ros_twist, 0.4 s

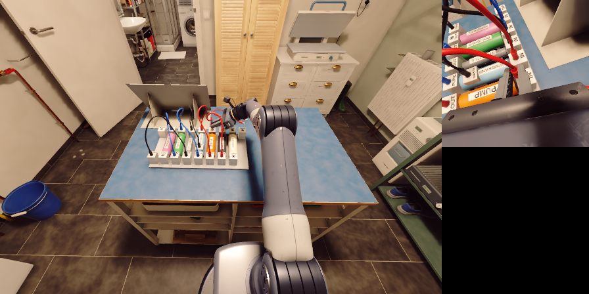R 708 206 113, 11 81 -57, 99 -11 3, 12. Base. Camera 21 155 692, 68 1 -74, 2 -100 0

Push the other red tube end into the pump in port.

twist: {linear: {x: 0.013, y: 0.004, z: -0.014}, angular: {x: 0.00, y: 0.00, z: 0.00}}
gripper: {position: 0.000}
cmd_vel: {linear: {x: 0.000, y: 0.000}, angular: {z: 0.000}}
